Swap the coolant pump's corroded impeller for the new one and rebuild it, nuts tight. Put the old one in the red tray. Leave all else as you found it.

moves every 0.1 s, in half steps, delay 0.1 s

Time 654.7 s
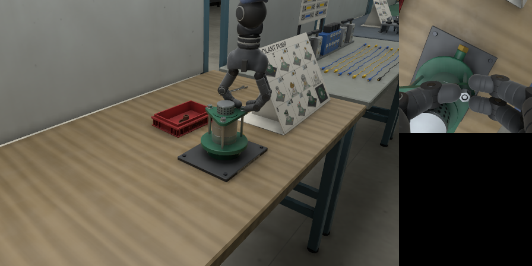C527 R534591474500600500596500472008t500483659i515512660m485516661e602417480

Rt500500499i500498499
Rt500506497i500498498m500496498
Rt500511494i500495496m500492496
Rt500514492i500491495m500488494
Ri500493496
Rt500514492i500495498m500486493
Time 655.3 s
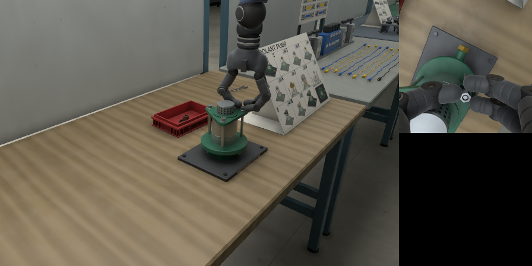C527 R534591474500600500596500472004t500484659i515505657m485516660e602417480

Rt500514491m500485493
R504498498500512500500e502514510
R506498496500544500500t500514491
R508498496498570500500
R508498494498580500500
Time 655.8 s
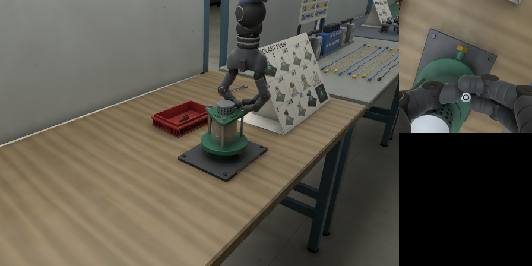C527 R534591474500600500591500459001t500485659i515500655m485517661e604419481

R508498494500582500500
R506498494500582500500
R506498492500584500500e513528518
R504498492500584500500e513528520
R504498492498582500500e509528516
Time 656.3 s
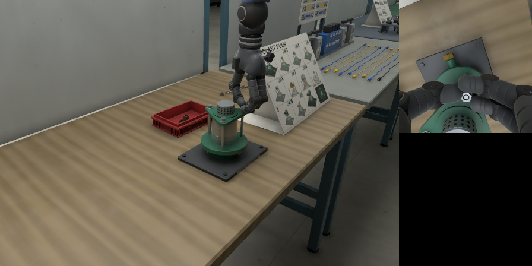C527 R535591473500600500541500409001t500485659i515500655m485517661e609422484

R502498492498582500500e506524514
R502498492500570500500e504524512
R502498494500540500500
Rt500515491i500498500m500482491
Rt500514492m500483491
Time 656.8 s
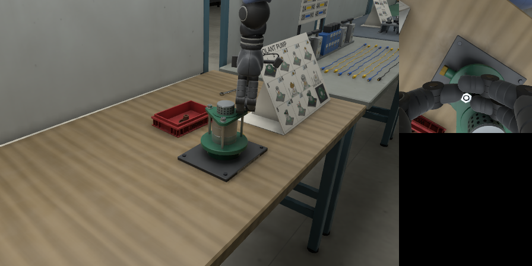C527 R536591472499600500481500402001t500486659i515500655m485517662e613427486

hold
Rt500508495i500499500m500489495
Rt500501499i500500499m500498499
Rt500499500i500502500m500501500
Rt500497500i500503500m500503500
Rt500496500i500504500m500505500
Rt500494499i500510501m500506499
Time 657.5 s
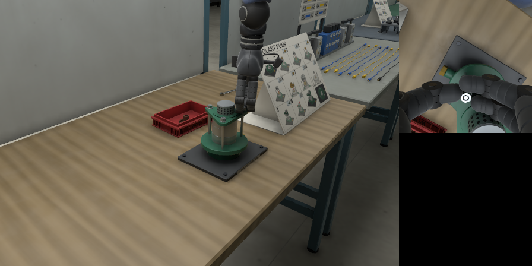C527 R536591472499600500480500402004t500484659i515502655m485519662e613427487

R500498498t500493499i500516503m500509499
Ri500515504m500508499
Rt500498500i500511503m500507499
Rm500506500
Ri500503501
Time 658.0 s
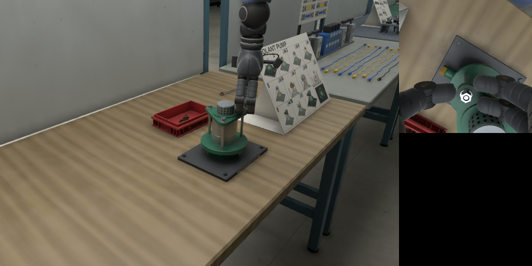C527 R536591472499600500480500402025t500477659i515520659m485527659e613427487

Rm500502500
R500488498m500501501
R500462498m500500501
R498438492500504498500m500496501
R487422478500516498500m500493500
R471430459500534500500
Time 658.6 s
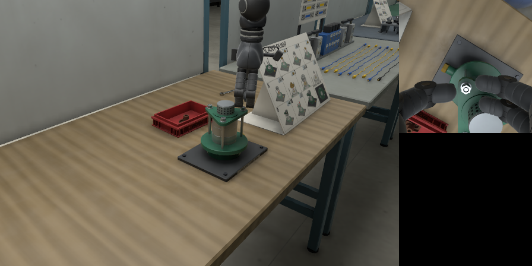C527 R535583471500600500478500403025t500477659i515521660m485527660e616421483

R450460436500556500500
R437494420498568498500
R435524420498566498500m500499500
R450540438500552500500
R475554465500528500500
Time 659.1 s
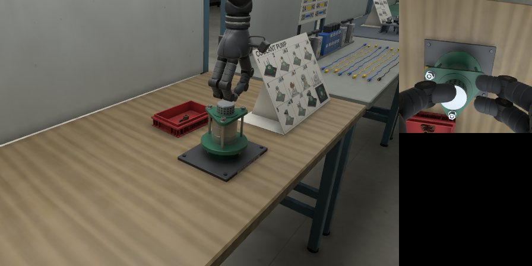C527 R523577456500600500437500423023t500477659i515521660m485522660e606426485

R496556486
R504548496
R504532498500500502500
R502514500
hold
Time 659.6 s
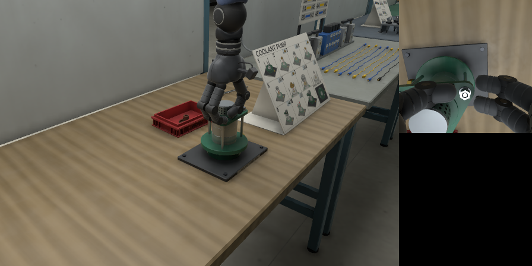C527 R520590452501600500427500431022t500477659i515521660m485522660e596434488

hold
hold
Rt500505500i500495500m500495500
hold
Ri500495500m500495500
Rt500503500i500495500m500495500
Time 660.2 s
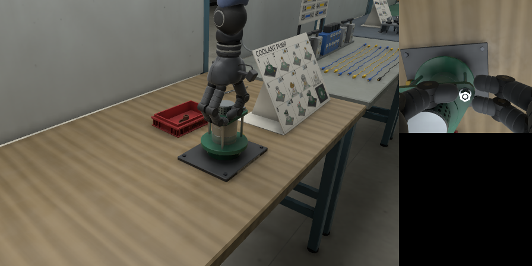C527 R520591452500600500427500431015t500481659i515518660m485518660e596435488

Rt500503500i500495500m500495500
Rt500503500i500495500m500495500
Rt500504500i500495500m500501500
Rt500499500i500495500m500501500
Rt500500499i500499500m500499499
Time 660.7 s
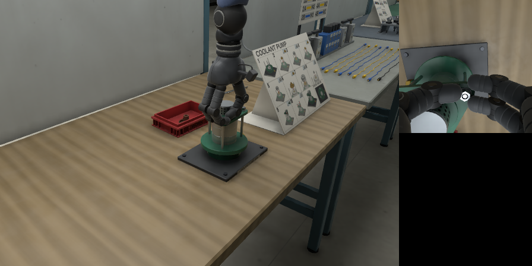C527 R519591452500600500427500431006t500484659i515511660m485514661e596435488

Rt500504497i500498498m500494498
Rt500509495i500495497m500491496
Ri500495497
Rt500506497i500498499m500493497
hold
